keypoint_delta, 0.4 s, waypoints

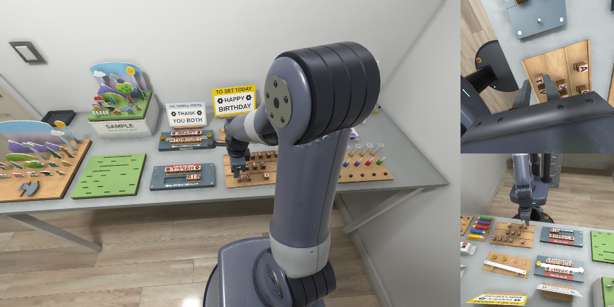R 21 606 396, -1 100 0, -10 0 100, 29. Base. Camera 685, 0 78 62, 100 0 0

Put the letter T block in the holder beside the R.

R513520500502500500502500500 B500500500
